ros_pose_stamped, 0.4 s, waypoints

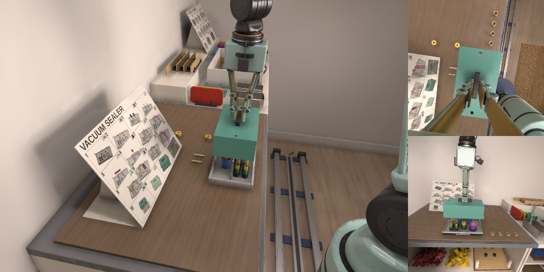R 435 -342 233, 0 0 -100, -100 -2 0, 15. Base. Camera 383 480 674, 17 -82 -55, -98 -22 2
pose: {position: {x: 0.4355, y: -0.3416, z: 0.2328}, orientation: {x: -0.714, y: 0.700, z: 0.001, w: 0.001}}
gripper: {position: 0.0149}
base: {forward: 0.0000, left: 0.0000, turn_left: 0.000}

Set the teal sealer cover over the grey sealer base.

pose: {position: {x: 0.4357, y: -0.3414, z: 0.1927}, orientation: {x: -0.714, y: 0.700, z: 0.001, w: 0.001}}
gripper: {position: 0.0000}
base: {forward: 0.0000, left: -0.0001, turn_left: 0.000}
